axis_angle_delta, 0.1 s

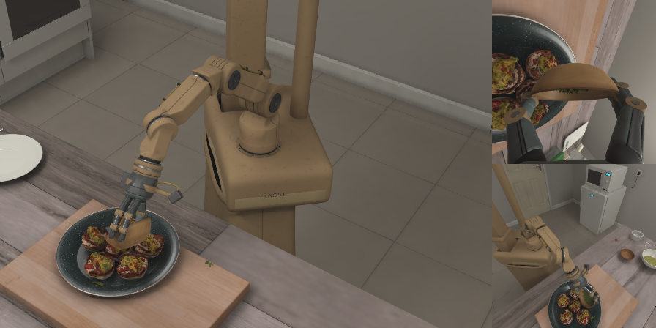R 451 -360 1051, 51 -39 -76, 69 -34 64, 88, tips 0 -52 123, 10 49 123, -10 52 123. Camera 1475 -335 2050, -76 16 -63, 19 98 3

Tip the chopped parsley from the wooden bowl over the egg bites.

position: -0.4 -0.3 0.0; rotation: 0.73 -0.59 -0.35 9.3; gripper: 7.4; thumb: 0.0 1.9 0.2; index: 0.0 -1.3 0.1; middle: 0.0 -1.7 0.1
